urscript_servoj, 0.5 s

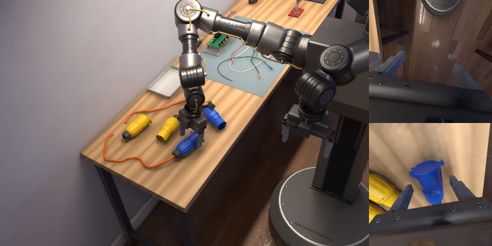R joints -36 112 10 124 -51 -10 144, 393 -502 47, 20 -4 -98, 20 98 0, 84. L joints 152 -12 -133 92 -25 58 -155, 456 -41 329, 0 0 -100, 0 100 0, 110. Torso joints 687. Camera 1199 150 1191, -54 -45 -71, -55 83 -10
servoj([-0.6248, 1.9495, 0.1766, 2.1649, -0.8852, -0.1697, 2.5075]) # right
rq_move(60) # right
servoj([2.6450, -0.2080, -2.3156, 1.5989, -0.4432, 1.0107, -2.7019]) # left
rq_move(0) # left
set_torso([0.687])

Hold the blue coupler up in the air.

servoj([-0.7483, 1.9511, 0.2015, 2.1372, -0.8078, -0.2227, 2.4831]) # right
